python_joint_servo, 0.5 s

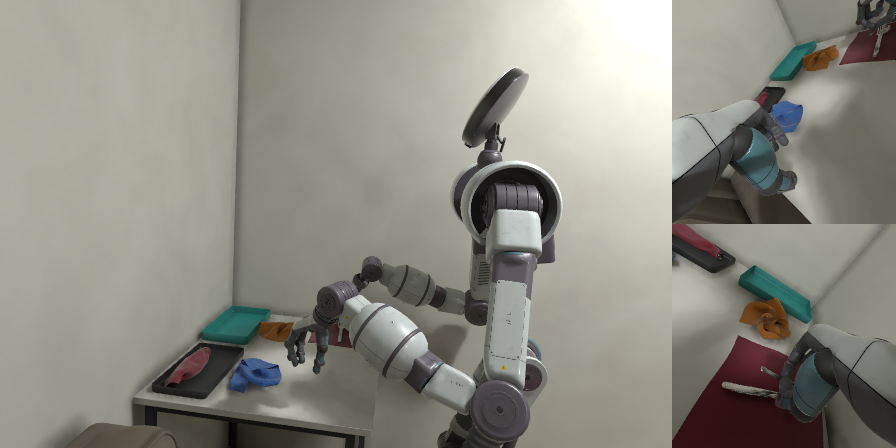R joints 0 22 4 122 12 -75 17, 511 -338 63, 0 -1 -100, 99 -16 0, 0, tips 24 46 133, 28 67 136, 8 54 83. L joints 10 33 -9 125 39 -77 -6, 513 211 131, 0 0 -100, -83 55 0, 48, tips 21 -24 153, 30 -92 154, 6 -93 154. Torso joints 554. Base. Camera 266 1400 704, 16 -98 -14, -98 -17 6
right.servo_j([-0.008, 0.379, 0.063, 2.125, 0.208, -1.304, 0.300])
right.gripper.move(0.000)
right.move_thumb(0.024, 0.046, 0.133)
right.move_index(0.028, 0.067, 0.136)
right.move_middle(0.008, 0.054, 0.083)
left.servo_j([0.170, 0.571, -0.162, 2.182, 0.683, -1.341, -0.100])
left.gripper.move(0.048)
left.move_thumb(0.021, -0.024, 0.153)
left.move_index(0.030, -0.092, 0.154)
left.move_middle(0.006, -0.093, 0.154)
torso.move(0.554)
base.move(0.000, 0.000, 0.000)

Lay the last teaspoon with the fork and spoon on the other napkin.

right.servo_j([-0.027, 0.410, 0.064, 2.127, 0.275, -1.280, 0.253])
right.move_thumb(0.024, 0.049, 0.132)
right.move_index(0.028, 0.063, 0.134)
right.move_middle(0.008, 0.054, 0.084)
left.servo_j([0.170, 0.571, -0.163, 2.183, 0.682, -1.342, -0.100])
left.gripper.move(0.049)
left.move_middle(0.006, -0.092, 0.154)
